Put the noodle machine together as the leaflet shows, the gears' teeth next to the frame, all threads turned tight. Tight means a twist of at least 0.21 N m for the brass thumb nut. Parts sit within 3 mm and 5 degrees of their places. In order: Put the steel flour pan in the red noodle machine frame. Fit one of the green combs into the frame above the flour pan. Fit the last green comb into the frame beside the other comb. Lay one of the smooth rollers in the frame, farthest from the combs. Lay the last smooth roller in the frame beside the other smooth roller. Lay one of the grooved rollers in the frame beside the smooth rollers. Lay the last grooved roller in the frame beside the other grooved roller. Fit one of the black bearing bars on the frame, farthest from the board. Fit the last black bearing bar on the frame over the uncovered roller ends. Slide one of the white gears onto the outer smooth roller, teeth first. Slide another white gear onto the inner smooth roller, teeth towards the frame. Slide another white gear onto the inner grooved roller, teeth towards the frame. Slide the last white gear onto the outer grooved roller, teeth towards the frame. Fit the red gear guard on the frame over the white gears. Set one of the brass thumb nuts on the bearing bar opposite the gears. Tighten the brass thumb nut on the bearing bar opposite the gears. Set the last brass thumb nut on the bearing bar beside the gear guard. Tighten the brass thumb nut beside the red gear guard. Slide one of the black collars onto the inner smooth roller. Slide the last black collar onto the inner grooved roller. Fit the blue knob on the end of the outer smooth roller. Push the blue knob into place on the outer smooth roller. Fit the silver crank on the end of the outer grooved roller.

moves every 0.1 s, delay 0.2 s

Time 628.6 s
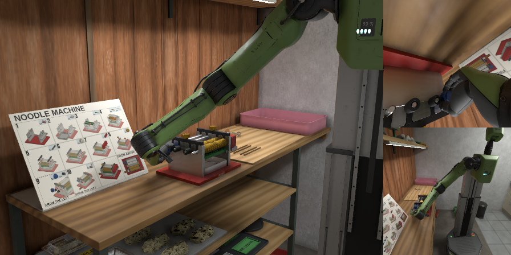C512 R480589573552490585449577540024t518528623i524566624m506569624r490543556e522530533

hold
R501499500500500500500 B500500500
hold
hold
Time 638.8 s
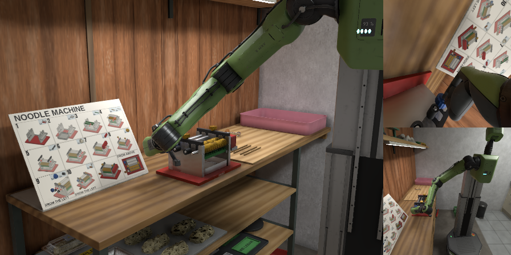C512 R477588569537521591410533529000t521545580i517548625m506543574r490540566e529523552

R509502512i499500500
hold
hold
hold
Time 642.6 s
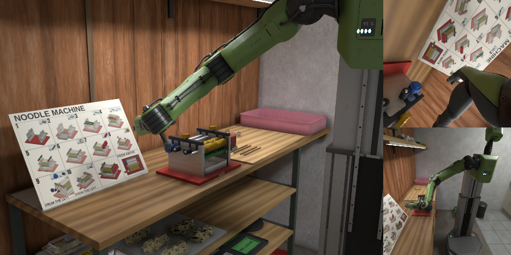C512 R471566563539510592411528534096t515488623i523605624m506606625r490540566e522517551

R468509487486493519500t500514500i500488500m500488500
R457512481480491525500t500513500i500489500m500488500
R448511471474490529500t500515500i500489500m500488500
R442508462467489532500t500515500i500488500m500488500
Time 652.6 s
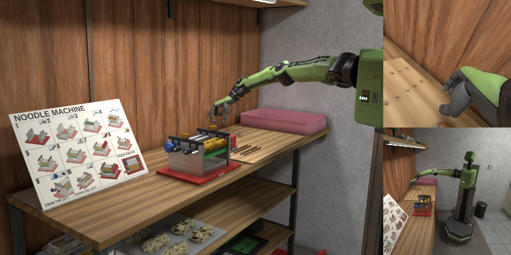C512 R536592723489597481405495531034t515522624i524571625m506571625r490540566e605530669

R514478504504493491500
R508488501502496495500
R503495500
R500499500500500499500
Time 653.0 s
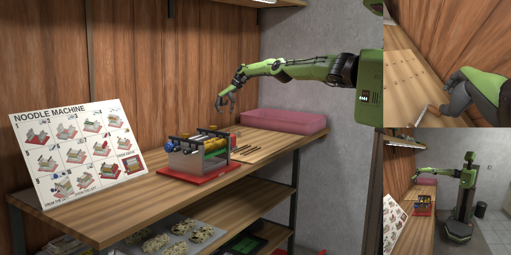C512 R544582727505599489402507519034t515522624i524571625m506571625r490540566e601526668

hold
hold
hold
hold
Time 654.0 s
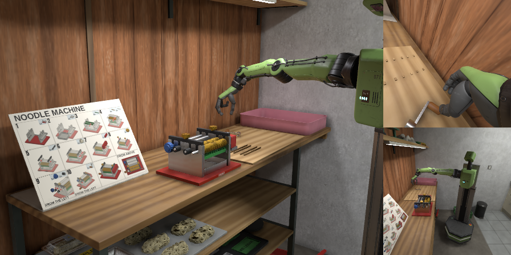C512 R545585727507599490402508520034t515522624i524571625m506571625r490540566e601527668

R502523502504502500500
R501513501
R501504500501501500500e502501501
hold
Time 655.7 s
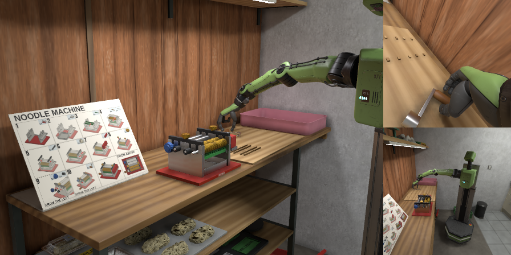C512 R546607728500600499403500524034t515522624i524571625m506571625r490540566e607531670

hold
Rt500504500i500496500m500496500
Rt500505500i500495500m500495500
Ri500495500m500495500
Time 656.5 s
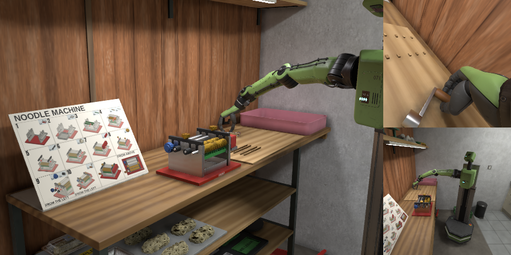C512 R546609729499600500403499524023t515527624i524565625m506565625r490540566e608533670

Rt501505499i499498499m500497499
Rt502517495i498494497m499494496r500500497
Rt503527490i498491496m499491494
Rt503527490i498489496m499489494r500500497
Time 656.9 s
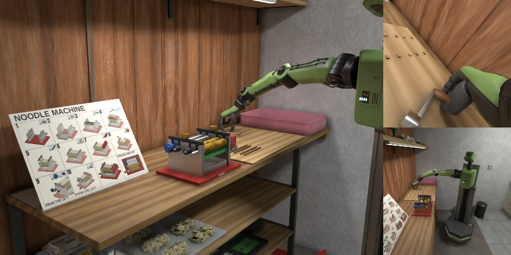C512 R546609729499600500403499524018t515528624i524561625m506561626r490540566e608533670

Rt502525491i498487496r500500497
Rm500488495
Rr500500497
Rr500501497
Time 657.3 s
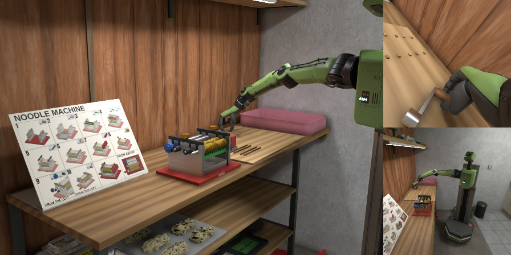C512 R546609729499600500403499524016t515531624i523562625m506561625r490540561e608533670

R500497499
R500487500498500497500r500501498
R500475500496500495500
R499464501495499494500r500501498
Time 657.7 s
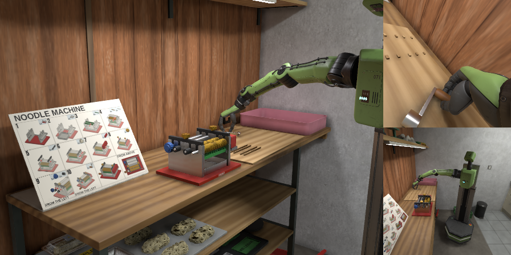C512 R546608729499600500403499524016t515530624i523562625m507561625r490541558e608532670

R499457500495499496500
R500458499495498498500
R501462499496498501500
R500469499497498502500
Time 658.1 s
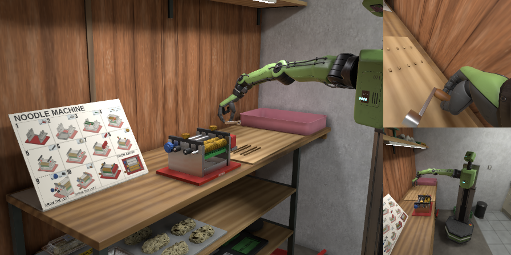C512 R546595729506600494403507523016t515530624i523561625m507561625r490542556e604529669

R500477499
R500487499
hold
hold
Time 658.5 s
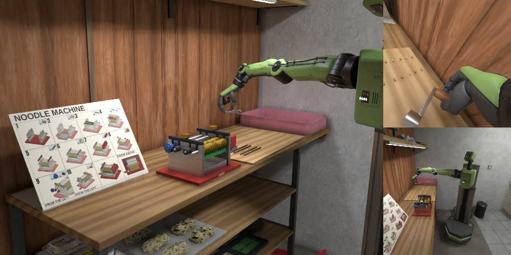C512 R546581729504599490402507520016t515530624i523561625m507561625r490542556e601527668

hold
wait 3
R501498499e501497500
R501494499e501493500
R500488499e501488500
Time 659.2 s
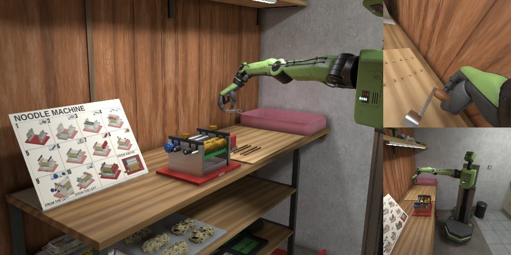C512 R546581729505599489402507520016t515530624i523561625m507561625r490542556e601527668

R500483499e500484500
R500477499e500480500
R501473499e499478500
R501473499e499478500
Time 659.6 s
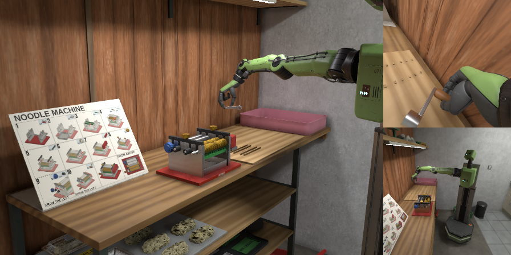C512 R546576729505599489402507520016t515530624i523561625m507561625r490542556e601523668

R500477499e500479500
R500479499e500479500
R500479499e500479500
R501478499e500479500
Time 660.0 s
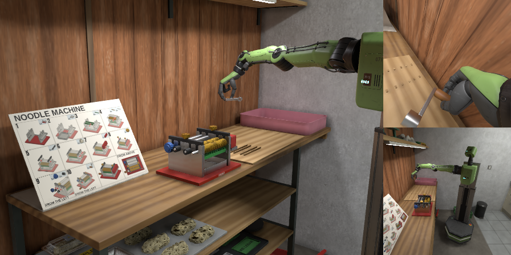C512 R546565729505599489402507520016t515530624i523561625m507561625r490542556e601513668

R501478499e500479500
R501478499e500479500
R500478499t501525491i499488496r500501500e500479500
R500478499e500479500
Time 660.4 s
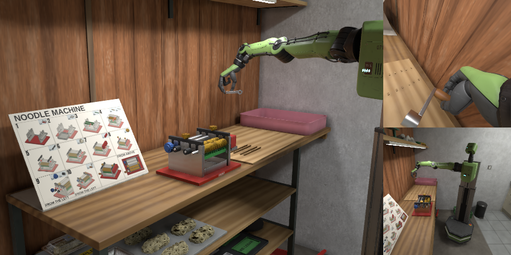C512 R546556729505599489402507520016t515530624i523561625m507561625r490542556e601504668

R500479499e500479500
R501479499e501479500
R501479499e501479500
R500478499e500479500
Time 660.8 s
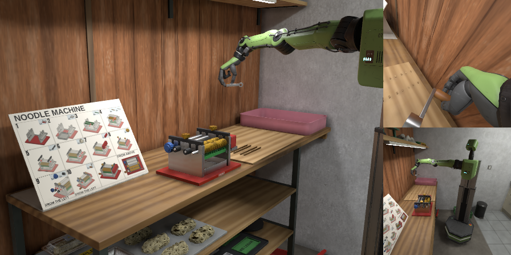C512 R546547729505599489402507520016t514530624i524561625m507561625r490543556e601495668

R500478499e500479500
R500479499e500479500
R501483499e501480501
R501487499e502483501
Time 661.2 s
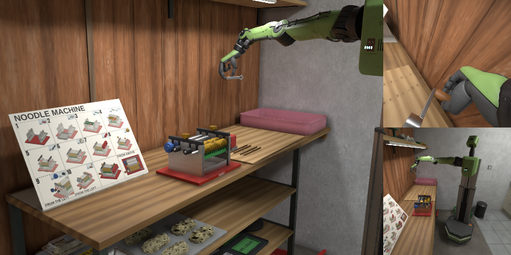C512 R546539729505599489402507520016t514530624i524561625m507561625r490543556e601486668

Rt503525491i498489496
hold
hold
hold
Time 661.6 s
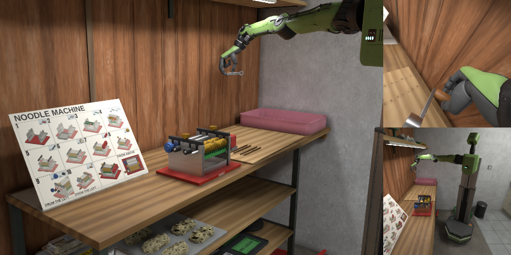C512 R546534728505599489402507520016t514530624i524561625m507561625r490543556e601479668

hold
R497513499503495505500
R493530499506491510500
R487547495510488514500t504525491
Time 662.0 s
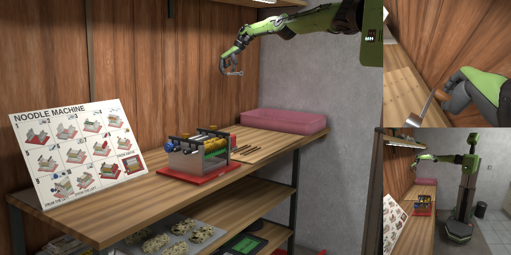C512 R546534729504599490402506520016t514530624i524561625m507561625r490543556e601480668

R479555488515486516500
R467561477520486517500
R458560465524487518500
R451553454527489515500
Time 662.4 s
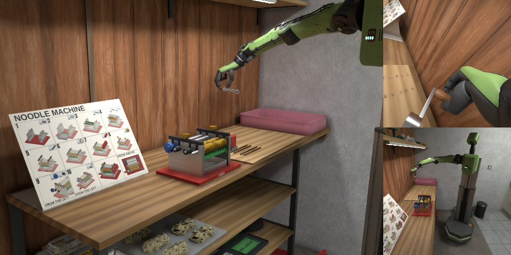C512 R538555726484599506401484500016t514530624i524561625m507561625r490543556e608485670

R447542447529492512500
R447530442529495507500
R449521438529497503500
R453511435529498497500
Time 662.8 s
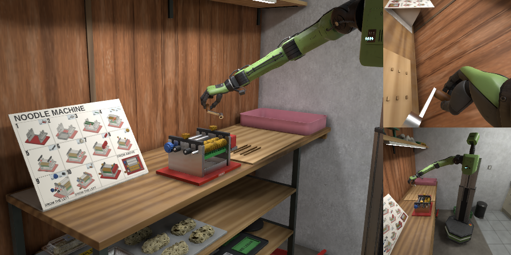C512 R517576708463585538407470477016t515530624i524561625m507561625r490543556e612502667

R457504433528498491500
R464496431526497485500
R471491430524495480500
R479488428522492475500
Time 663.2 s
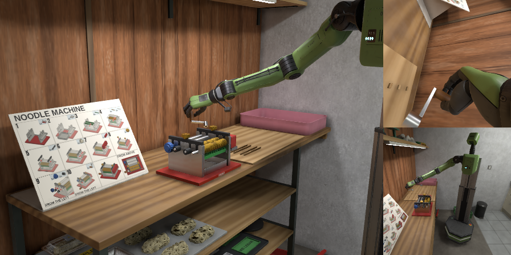C512 R498579682467565568407489465016t515530624i524561625m507561625r490543556e606522654

R486486425520488470500
R492483421518483466500
R498481420515478463500
R504479419512473461500
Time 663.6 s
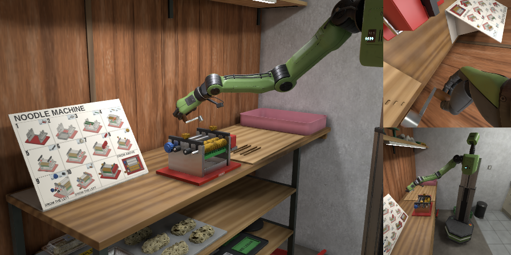C512 R490573652478552583417535456016t515530624i524561625m507561625r490543556e593532634

R509478422509469461500
R513478429506468464500
R515480438503469468500
R515483449502473473500
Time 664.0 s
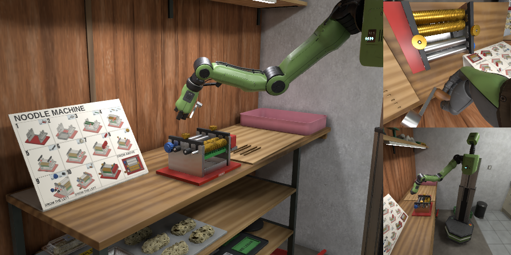C512 R492564618472551581470576442016t515531624i524562625m507561625r490543556e580532610

R514487460500477478500
R512490471500482483500
R509492479500486487500
R505496489500493493500
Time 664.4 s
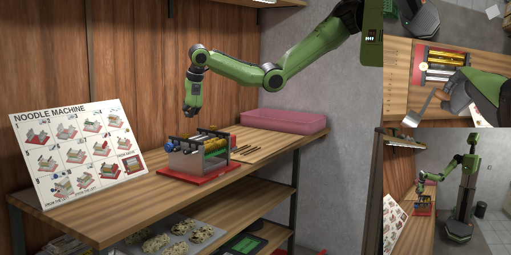C512 R497558597463562570522579442016t515531624i524562625m507561625r490543556e573528594

R502499496
hold
R500500501500500500500
hold
B500500501
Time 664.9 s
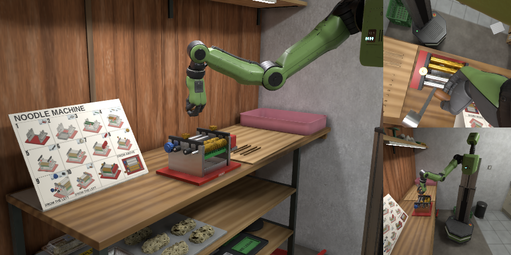C512 R499556593463565566534576444016t515531624i524562625m507561625r490543556e571526590

B500500510
R501499500 B500500525
R501499498 B500500544
B500500557
R500500498 B500500566
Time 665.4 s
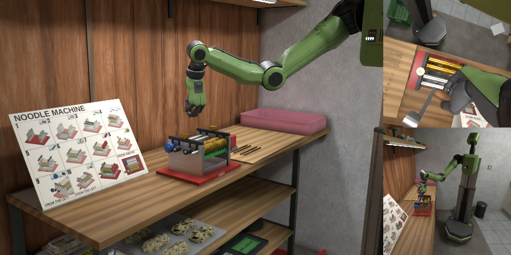C512 R498556588460565565535576445016t515531624i524562625m507561625r490543556e570526587

B500500567
R501499500 B500500564
B500500554
B500500540
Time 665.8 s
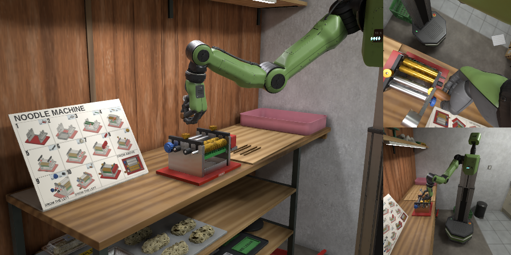C512 R496556559451565558544576451016t515531624i524562625m507561625r490543556e567526568

R500500501 B500500521
R499500502m498489496
R499500503
hold
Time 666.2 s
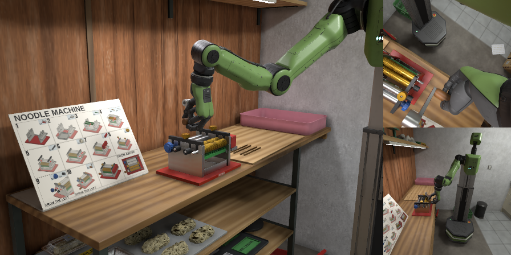C512 R498556533443565550550576459016t515531624i524562625m507561625r490543556e567526555

hold
R501499499
hold
hold
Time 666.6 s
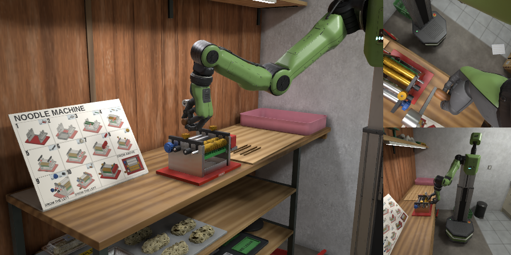C512 R497556534443565550550576458016t515531624i524562625m505561625r490543556e567526555

hold
R500501500
R500506500e500507500
R501513500e500515500
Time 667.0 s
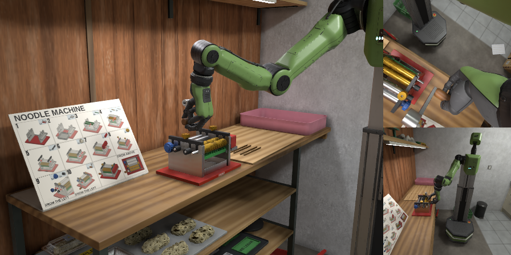C512 R498556534443565550550576458016t515531624i524562625m505561625r490543556e567526555

R501521500e500521500
R500526500t501524491i498487495e501523500
R500527500e501523501
R500523500e500522501
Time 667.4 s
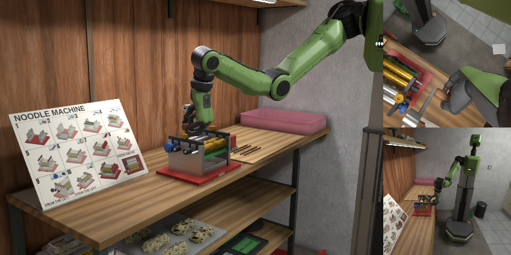C512 R498562534443565550550576458016t515531624i524562625m505561625r490543556e567531555

R501520500e500522500
R501520500e500522500
R500521501e500521500
R500520501e500521500
